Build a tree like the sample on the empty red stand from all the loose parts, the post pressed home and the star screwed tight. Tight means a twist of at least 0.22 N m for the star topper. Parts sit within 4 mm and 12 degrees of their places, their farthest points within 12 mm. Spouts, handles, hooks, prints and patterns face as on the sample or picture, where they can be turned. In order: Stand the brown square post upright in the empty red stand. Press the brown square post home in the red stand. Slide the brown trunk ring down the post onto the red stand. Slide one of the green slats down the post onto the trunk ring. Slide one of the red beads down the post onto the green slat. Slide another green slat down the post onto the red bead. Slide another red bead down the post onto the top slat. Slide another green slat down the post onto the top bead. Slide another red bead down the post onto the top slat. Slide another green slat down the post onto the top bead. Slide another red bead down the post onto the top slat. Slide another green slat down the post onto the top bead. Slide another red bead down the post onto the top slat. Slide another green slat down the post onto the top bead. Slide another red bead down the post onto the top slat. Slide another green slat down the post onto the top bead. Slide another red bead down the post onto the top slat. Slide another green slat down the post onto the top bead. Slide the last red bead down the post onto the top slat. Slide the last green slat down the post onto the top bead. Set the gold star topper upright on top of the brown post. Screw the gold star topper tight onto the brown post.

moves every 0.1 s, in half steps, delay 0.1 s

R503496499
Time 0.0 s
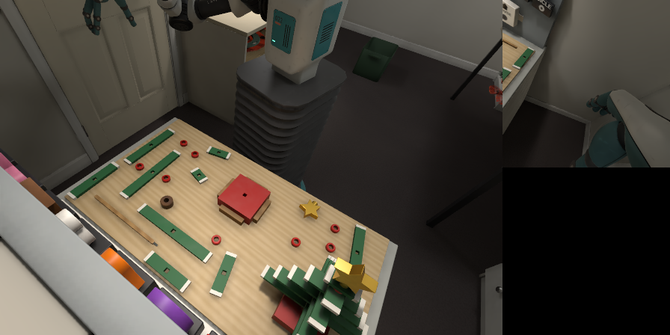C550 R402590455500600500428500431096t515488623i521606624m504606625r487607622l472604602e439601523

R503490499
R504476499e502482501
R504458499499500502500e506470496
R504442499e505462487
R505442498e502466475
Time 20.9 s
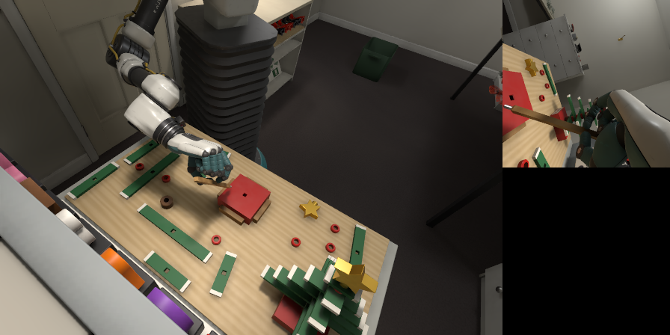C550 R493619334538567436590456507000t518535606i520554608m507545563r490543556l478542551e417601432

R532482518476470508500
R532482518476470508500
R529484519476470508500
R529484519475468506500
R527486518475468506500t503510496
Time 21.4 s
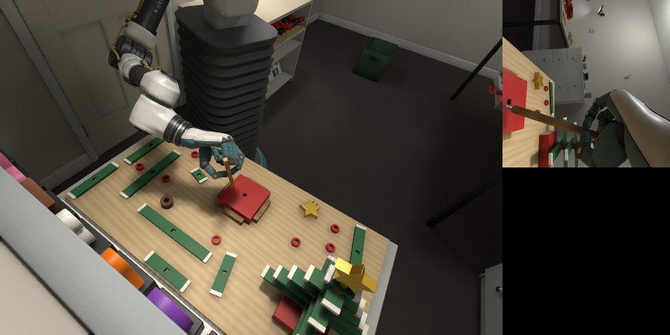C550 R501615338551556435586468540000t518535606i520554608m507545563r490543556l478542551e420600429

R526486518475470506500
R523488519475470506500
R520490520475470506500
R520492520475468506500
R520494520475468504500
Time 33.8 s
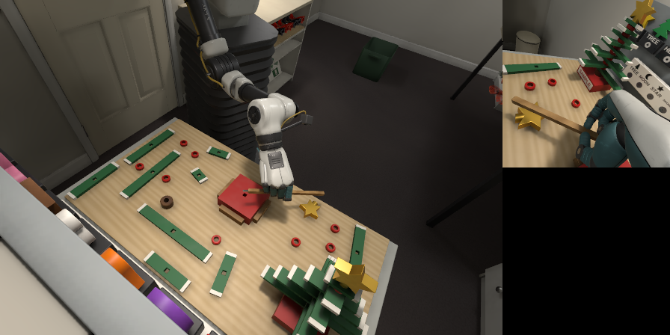C550 R535639343519598489523485404000t518535607i519554609m507545563r490541557l478541551e485611442

R489476496478466507500
R490478498478466507500
R490478498479468505500
R490478498476468506500
R490478498476468506500
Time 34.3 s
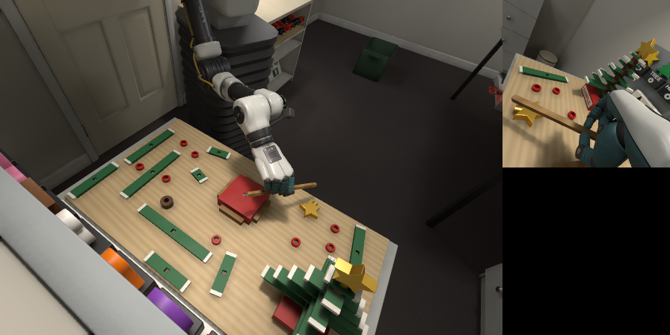C550 R532634341519595476550469419000t518535606i519554609m507545563r490543556l478542551e478614442

R489478500476468506500
R491480501478470507500
R491478501476470506500
R491480501476468506500
R490482503476468506500
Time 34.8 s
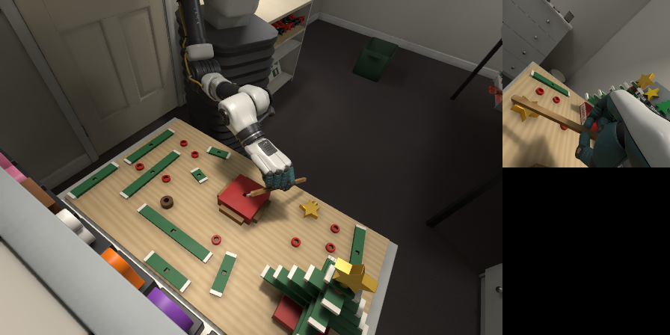C550 R529629340522590462571459443000t518535606i519554609m507545563r490543556l478542551e469615441

R490480503476468506500
R490478503476470506500
R490480505476470508500
R490480505474470508500
R490480505475470506500
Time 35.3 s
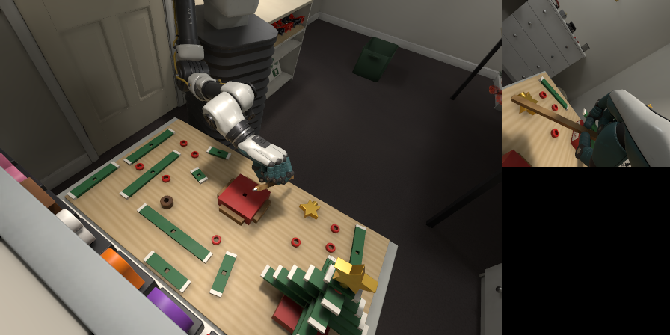C550 R527625340528582450585455474000t518535606i519554609m507545563r490543556l478542551e460615438

R490480505475470506500
R490482505476470506500
R489482507476470508500
R489480507475470506500
R488480509475470506500
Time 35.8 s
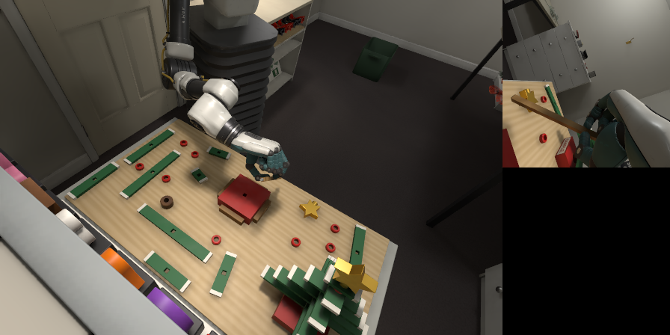C550 R525620340539571441590458508000t518535606i519554608m507545563r490543556l478542551e450613434

R488482509475470506500
R487482508475470506500
R487482508473470505500
R484482509473470505500
R484482509473472505500
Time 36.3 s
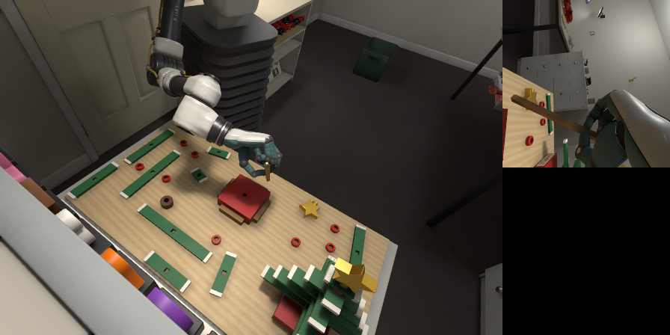C550 R522616341551559438586467540000t518535606i519554608m507545563r490543556l478542551e441608430

R484482509473472505500
R483484511473470503500
R481486510473470503500
R480488510473472503500
R479490512473472503500
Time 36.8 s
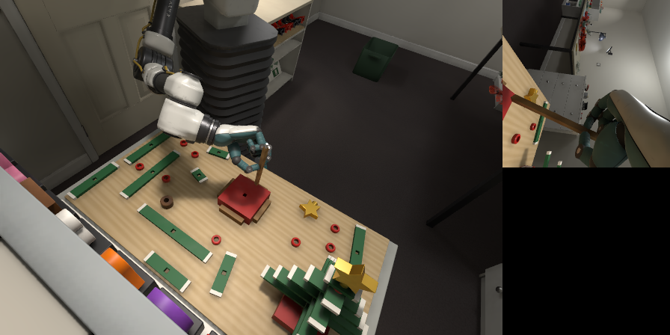C550 R517613343565546440573482566000t518535606i519554609m507545563r490543556l478542551e435603426

R478496513473470503500
R477502515473472503500
R480508514476476502500
R483510511482482502500
R491508507489488500500
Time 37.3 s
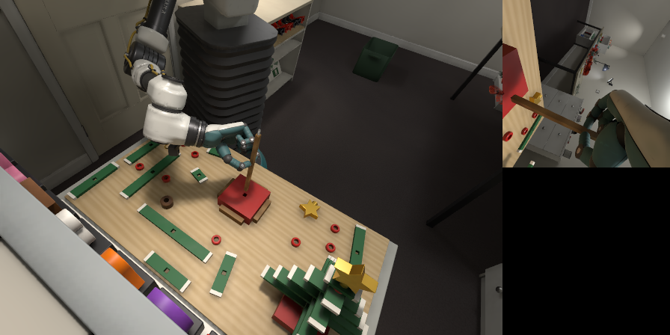C550 R512614346577535447557499582000t518535606i519554609m507545563r490543556l478542551e431600423

R496502505
hold
hold
R501498504500498500500
R502502505498494499500
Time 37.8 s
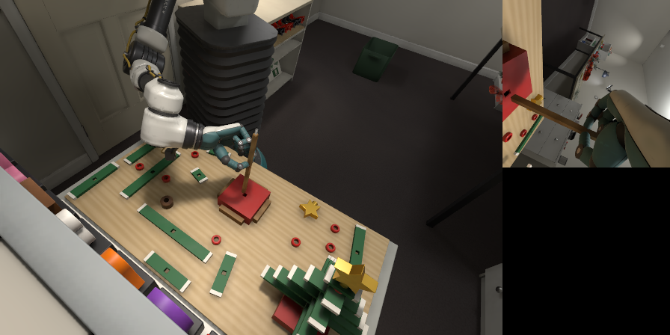C550 R512615347579534448555501584000t518535606i519554609m507545563r490543556l478542551e431600423

R502506507498492499500
R502510507500494500500
R501510504500496500500
R501508504
R501508504498498499500
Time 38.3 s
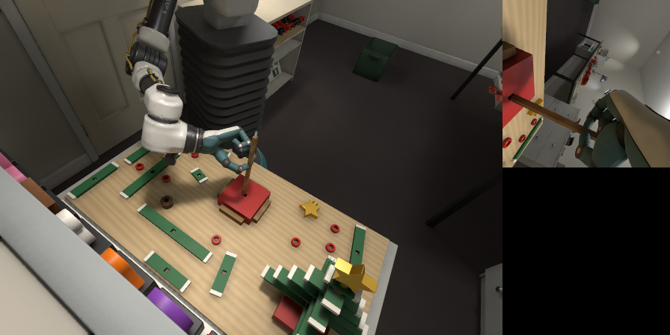C550 R512618347581533452551501586000t518535606i519554609m507545563r490543556l478542551e433600423

R501508504
R499508502500498500500
R499514502
R501496503500500500500
R501490503
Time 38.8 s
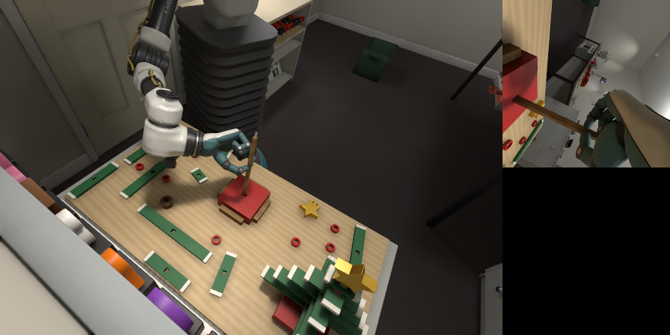C550 R512619348582532453550501587000t518535606i519555609m507545563r490543556l478542551e434600423

hold
Rt501510495i502490493
hold
hold
R499490502505502498500
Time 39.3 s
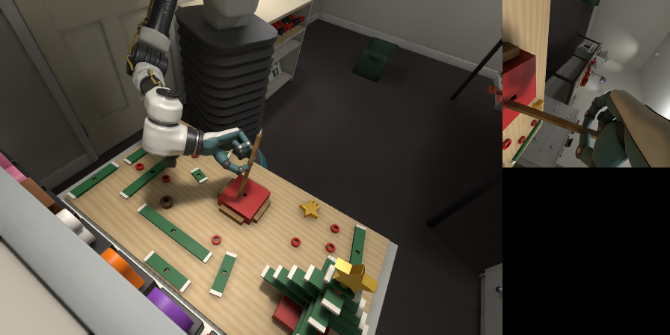C550 R512618348582532452550501587000t518535606i521554608m507545563r490543556l478542551e433600423

R499486502508502496500
R499486502511502493500
R499490502511502493500
R499492502508502495500
hold
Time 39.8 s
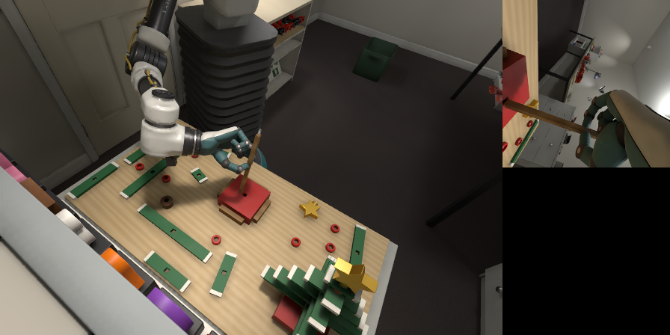C550 R512616347583532454551492585000t518535606i521554608m507545563r490543556l478542551e433599422

R501496503
hold
hold
R501500503498502495500
R501504503499502491500
R499506504500502489500
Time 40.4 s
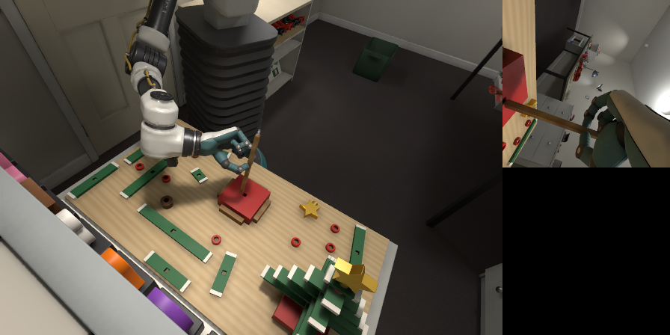C550 R512617347583530453552490585000t518535606i521554608m507545563r490543556l478542551e433600422

R501504503500502489500
hold
R501498503499500497500
Rt502510495
hold
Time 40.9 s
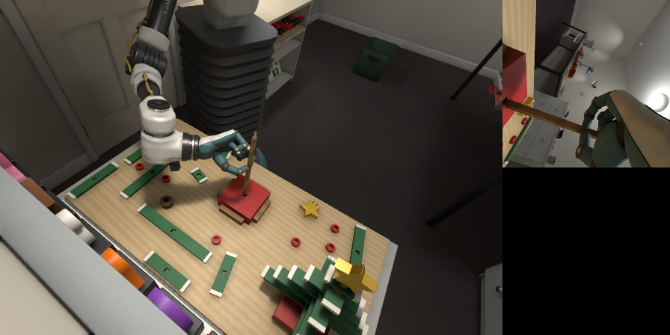C550 R512618347584525452552488585000t518535606i521554608m507545563r490543556l478542551e433600423

hold
R501498504
R501500504
R501504504
R501506503
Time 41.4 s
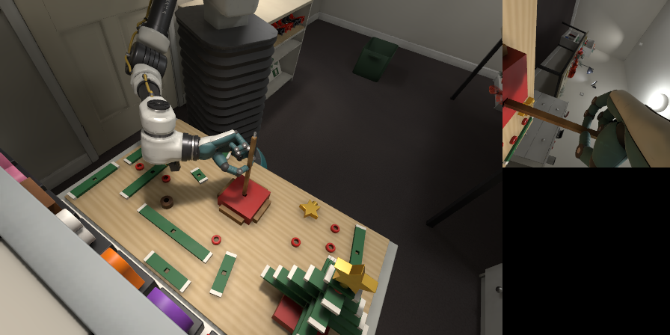C550 R512619347584525452552488585000t518535606i521554608m507545563r490543556l478542551e433600423

R501506503
R501506503
R501508504
R501508504t503510496i500490493
R501508504
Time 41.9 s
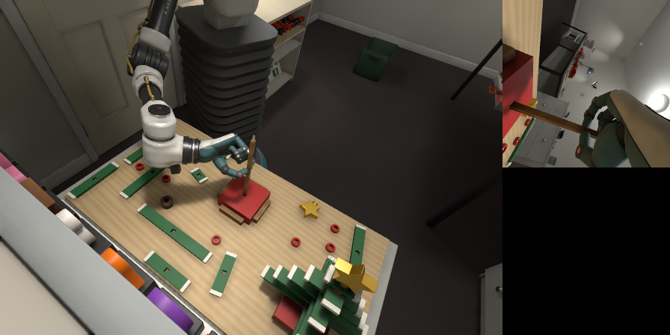C550 R512622347584525452552488585000t518535606i520555608m507545563r490543556l478542551e434601423

R501508503
R501508503t503510495i502491494
R501508503
R501508503
R501506504
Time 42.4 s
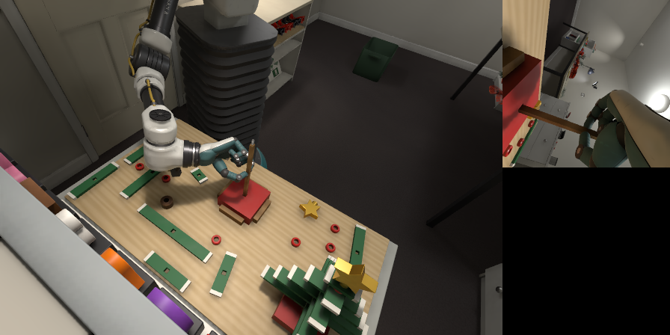C550 R512625347584525452552488585000t518535606i519555608m507545563r490543556l478542551e435601423

R501506504
R499508504
R499506502
hold
R501496503
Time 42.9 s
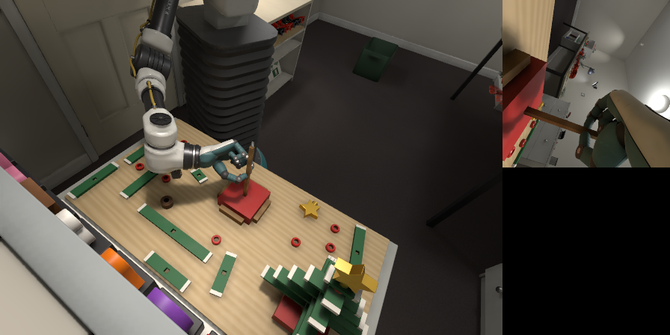C550 R512626347584525452552488585000t518535606i519555608m507545563r490543556l478542551e436601423

hold
hold
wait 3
Rt502505498i501495497
Rt500501500i500499500
Rt500498500i500502500
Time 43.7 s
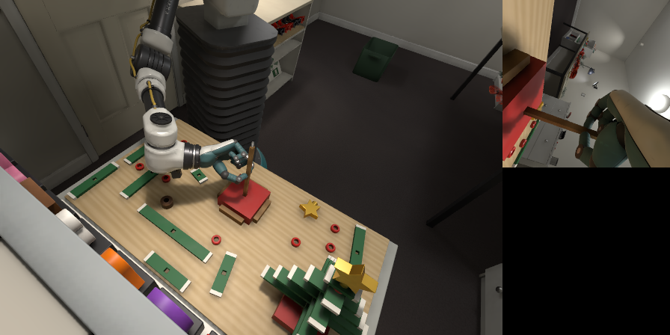C550 R512626347584525452552488585000t518535606i519555608m507545563r490543556l478542551e435601423

Rt500495501i499504500
Rt500492501i499510499m500499503r500499502l500499501
Rm500499507r500497503l501497503
Rt499499499m500498507r500498506l500499504
Ri500501500m500500506r500499504l500500505
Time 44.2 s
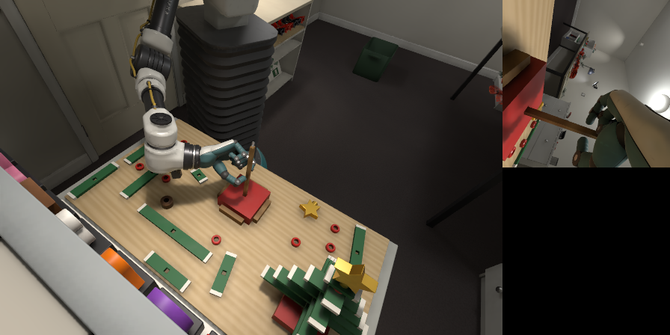C550 R512626347584525452552488585012t518527607i518565608m507543569r490540559l478540553e435601423

R499494504m500500505r500500503l501499505
Rt500501500r500500502
R491492507r500500502l501499503
R482484515r500500502
R467476522r500500502
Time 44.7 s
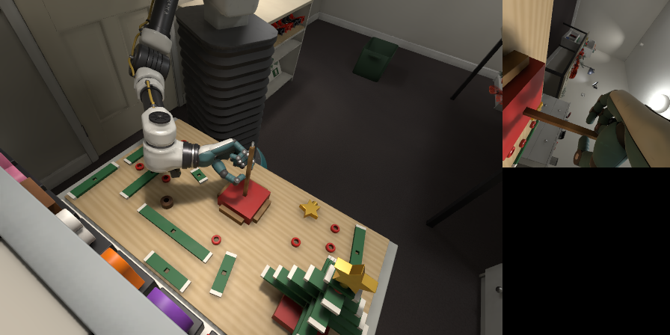C550 R510625348584525452552488585010t517529606i518565608m507543574r490540564l479539559e432601424

R456470527r500500502
R456468529
R465472526
R479480518500498500500
hold
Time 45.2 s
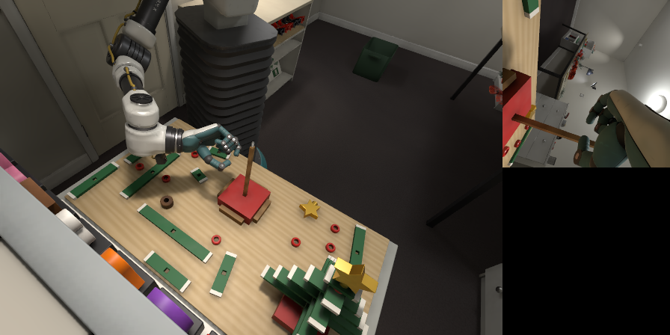C550 R501619354584525452552488585010t517529606i518565608m507543574r490540566l479539560e418598428

R499496504
hold
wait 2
R501496503
Rt504502501i499503502m499500502
Rt524514502i499517510m499503518r500500505l500500501
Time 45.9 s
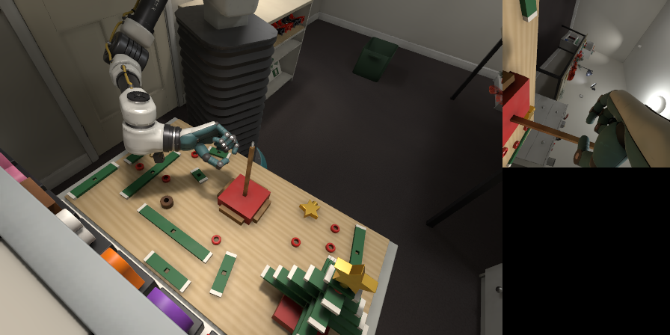C550 R500619354584525453551488585010t518529606i518565608m507543574r490540566l479539560e418597428

Rt542531495i498548507m497528545r498509535l500500514
Rt542547482i506566491m497579543r494551554l492521540
Rt521553470i509551484m499598512r492595529l482564536
Rt497545470i508524486m501578480r494587498l481580508
Rt488527482i505509492r499547482l487558485
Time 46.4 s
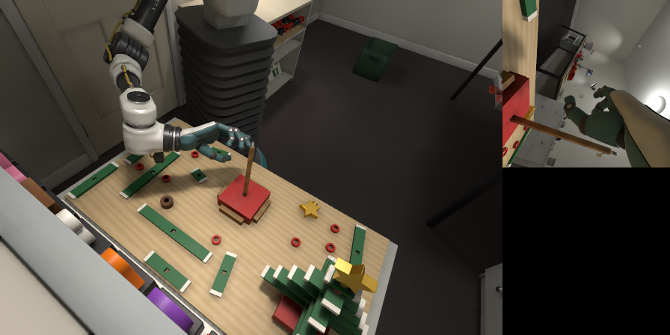C550 R501619354584525453551488585034t569585586i523636605m503633619r483613619l466581605e418597428

Rt491512493i503506493r501514490l498523484
Rt494504499r500508492l501507493
R504494501504502501500r500506493
R507490498510506502500
R512486496518512504500
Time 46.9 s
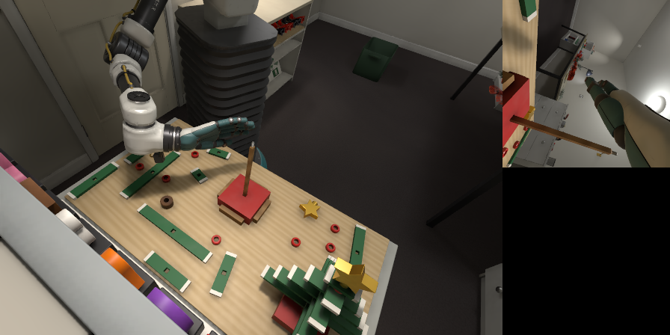C550 R501619354584527452552487584029t556604574i527643597m504653602r482644598l460623585e418597428

R517482495526516505500t501500500r500501500
R519478494531518507500
R521476495534520506500t499500500
R521474495534520506500t497501500
R518476498534520506500t496501500
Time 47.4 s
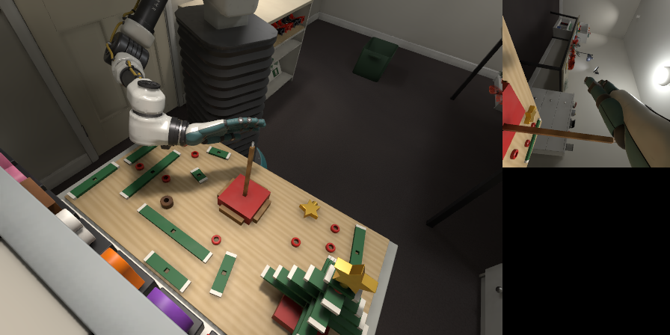C550 R505615352575543450565470570029t557603574i527643596m504653602r483645598l460623585e418598428

R516474497533522503500t499500500
R515476499533522503500
R515476501533522501500
R513476500533522501500t501500500
R513476500532522499500
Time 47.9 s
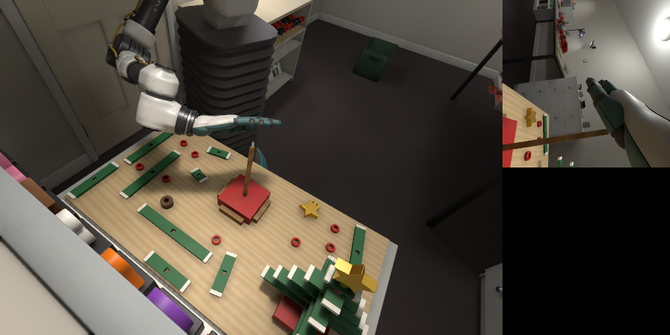C550 R508610351563561452577455545029t555604574i527643596m504653602r483645598l460623585e419599429

R515476501532524499500
R516478502532524499500
R517480500530524498500
R518482498530524498500
R518484496532522499500
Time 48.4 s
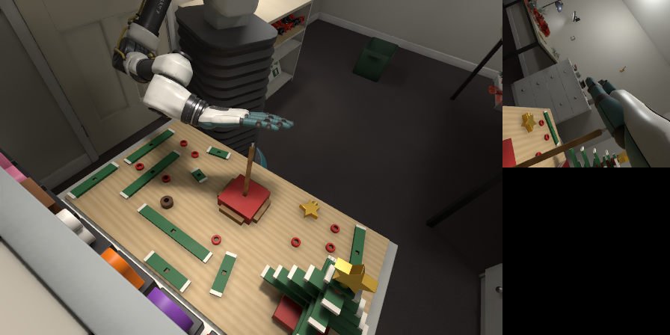C550 R511606350554573459583446514029t556604574i527643596m504653602r483645598l460623585e424602429

R519488494534522500500
R519496490534522500500
R519508488535520502500
R517522487535518504500
R516530491530514505500
